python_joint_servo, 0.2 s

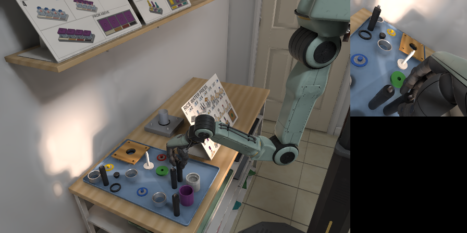R joints -43 0 123 -28 -96 41, 456 240 112, 0 0 -100, 99 -12 0, 17, tips 19 36 149, 31 70 150, 8 73 150, -13 49 74. Torso joints 680. Base. Camera -70 902 877, 53 -66 -53, -80 -59 -6
arm.servo_j([-0.751, 0.000, 2.147, -0.481, -1.683, 0.707])
arm.gripper.move(0.017)
arm.move_thumb(0.019, 0.036, 0.149)
arm.move_index(0.031, 0.070, 0.150)
arm.move_middle(0.008, 0.073, 0.150)
arm.move_ring(-0.013, 0.049, 0.074)
torso.move(0.680)
base.move(0.000, 0.000, 0.000)

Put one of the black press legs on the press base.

arm.servo_j([-0.751, 0.009, 2.160, -0.482, -1.703, 0.697])
arm.gripper.move(0.002)
arm.move_thumb(0.020, 0.043, 0.147)
arm.move_index(0.031, 0.067, 0.149)
arm.move_middle(0.008, 0.071, 0.149)
arm.move_ring(-0.013, 0.050, 0.071)
base.move(0.000, 0.000, 0.001)
